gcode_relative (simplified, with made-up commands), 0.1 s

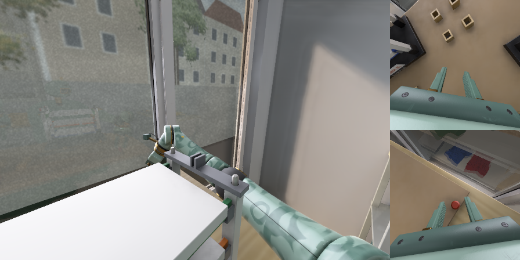R 783 -259 43, 40 41 -82, 71 -70 0, 45. L 462 273 130, 42 0 -91, -65 -70 -30, 40. Base. Head -41 15. Camera 229 -61 380, 73 -63 -26, -65 -76 0

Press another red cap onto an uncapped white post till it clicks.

T1 G91 G1 X-1.1 Y0.2 Z-4.9
